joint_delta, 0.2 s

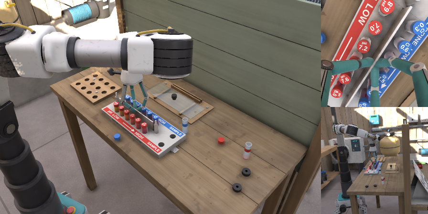R joints 95 73 -116 117 -100 70 -115, 374 -305 65, 1 0 -100, 95 -32 1, 0, tips 0 -7 198, 3 4 199, -5 4 198. Torso joints 449. Base. Camera -363 -825 814, 68 37 -64, 45 -89 -4

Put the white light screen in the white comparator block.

R493497498496495492501539t500526488i473478483m529482483 B500500500
